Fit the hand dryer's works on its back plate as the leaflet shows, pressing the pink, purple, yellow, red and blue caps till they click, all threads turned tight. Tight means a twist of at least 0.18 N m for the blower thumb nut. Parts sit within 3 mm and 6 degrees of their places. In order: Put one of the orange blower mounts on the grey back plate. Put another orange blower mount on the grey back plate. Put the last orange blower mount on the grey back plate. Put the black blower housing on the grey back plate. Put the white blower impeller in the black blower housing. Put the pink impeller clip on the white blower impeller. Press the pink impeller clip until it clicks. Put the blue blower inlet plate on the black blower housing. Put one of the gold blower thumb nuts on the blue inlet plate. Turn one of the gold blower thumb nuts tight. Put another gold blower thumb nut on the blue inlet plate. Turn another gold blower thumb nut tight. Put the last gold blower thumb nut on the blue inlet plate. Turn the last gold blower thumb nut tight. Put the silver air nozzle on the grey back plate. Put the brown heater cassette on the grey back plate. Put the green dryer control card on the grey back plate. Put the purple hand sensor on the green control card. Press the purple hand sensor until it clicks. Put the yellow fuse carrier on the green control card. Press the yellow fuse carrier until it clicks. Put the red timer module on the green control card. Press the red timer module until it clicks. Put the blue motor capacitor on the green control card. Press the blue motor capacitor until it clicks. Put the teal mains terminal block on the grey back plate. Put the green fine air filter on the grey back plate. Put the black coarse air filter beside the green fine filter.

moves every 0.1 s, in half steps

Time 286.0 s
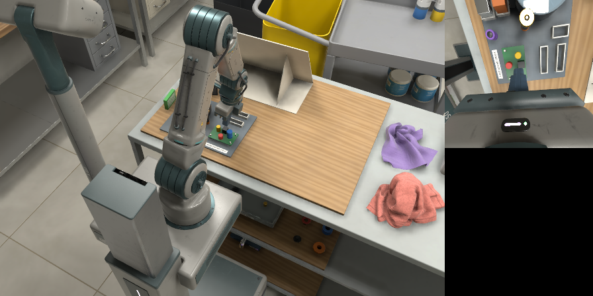C550 R493775508488599508551500586000e487645455

R456462575498506496500
R451484587498506496500
R447494590496506496500
R447494592498508496536
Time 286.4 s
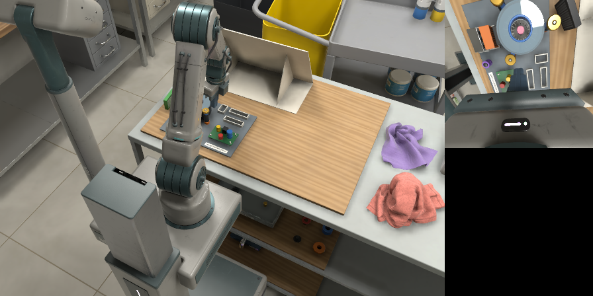C550 R482771526491599505555501583000e479647463

R447494592498508496500
R447496590498506496500
R447496590498506494500
R445494592498506494500
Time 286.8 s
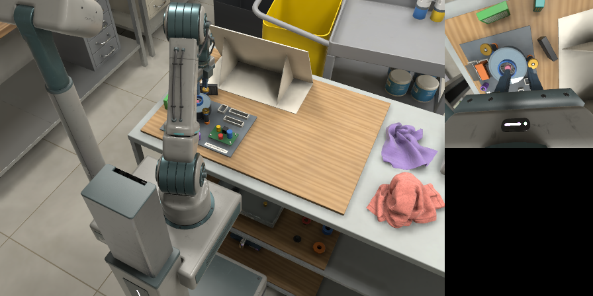C550 R471770544495600504559500581036e472653475

R447494592498506496500
R447496590498508496500
R447498590498508496500e458554557
R447504588498506496500
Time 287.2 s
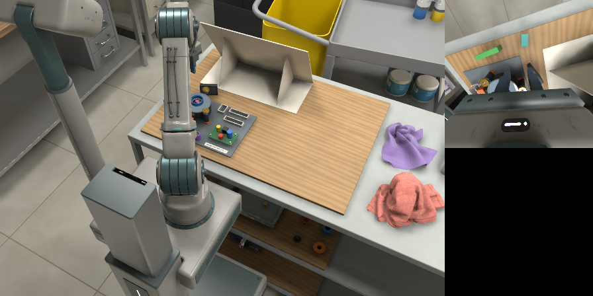C550 R458769566498600501564500577036e464664488

R454530577498504496500
R466554559498504498500
R481560533
R494550510502502500500
